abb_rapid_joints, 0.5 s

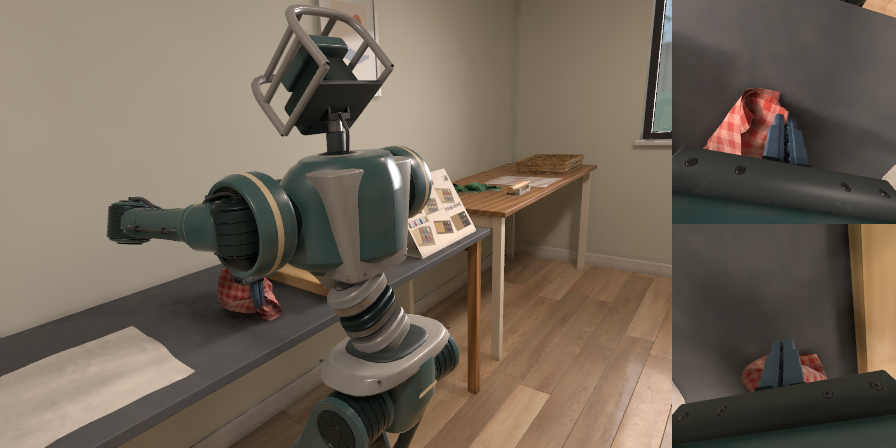R joints 84 15 -85 69 -103 86 53, 579 -65 923, 14 0 -99, 0 -100 0, 2. L joints 89 15 -107 108 -97 74 93, 358 4 854, 0 0 -100, 0 100 0, 3. Torso joints 384. Base. Camera -569 630 1336, 68 -69 -25, -73 -68 -8
T_ROB_R: MoveAbsJ [83.6,15.5,-85.0,68.7,-103.5,85.8,52.8], vmax, fine, tool0;
T_ROB_R: g_MoveTo 2.1;
T_ROB_L: MoveAbsJ [88.8,15.4,-106.9,107.6,-96.8,73.7,93.4], vmax, fine, tool0;
T_ROB_L: g_MoveTo 2.7;
Set_torso [384.4];
Set_base [0.0,0.0,0.0];

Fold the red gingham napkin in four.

T_ROB_R: MoveAbsJ [84.3,15.5,-85.8,68.7,-102.7,85.6,53.0], vmax, fine, tool0;
T_ROB_R: g_MoveTo 5.2;
T_ROB_L: MoveAbsJ [90.7,16.1,-106.8,109.4,-95.0,74.0,94.0], vmax, fine, tool0;
T_ROB_L: g_MoveTo 4.8;
Set_torso [382.3];
